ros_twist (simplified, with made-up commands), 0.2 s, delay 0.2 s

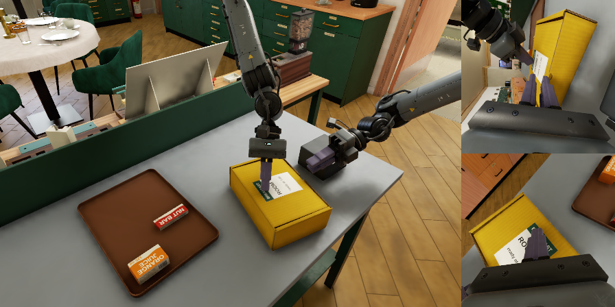R 399 115 99, 38 56 -74, 83 -56 0, 0. L 247 123 114, 95 -8 -31, -31 2 -95, 13. Base. Camera 735 526 628, -38 -68 -63, -87 49 0

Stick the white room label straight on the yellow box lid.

right_twist: {linear: {x: 0.000, y: 0.000, z: 0.000}, angular: {x: 0.00, y: 0.00, z: 0.00}}
right_gripper: {position: 0.003}
left_twist: {linear: {x: -0.029, y: 0.003, z: 0.019}, angular: {x: 0.00, y: 0.00, z: 0.00}}
left_gripper: {position: 0.013}
cmd_vel: {linear: {x: 0.000, y: 0.000}, angular: {z: 0.00}}
